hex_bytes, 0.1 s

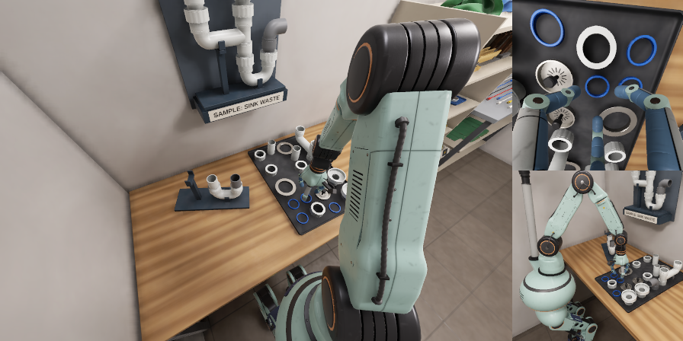R 222 647 415, 0 100 -1, -100 0 0, 58, tips 0 -37 147, 32 19 147, -32 19 146. Base. Camera 708, 0 78 63, 100 0 0

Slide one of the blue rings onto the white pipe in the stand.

8007FF81A7FE80081C985800800800800800800800800800800800800
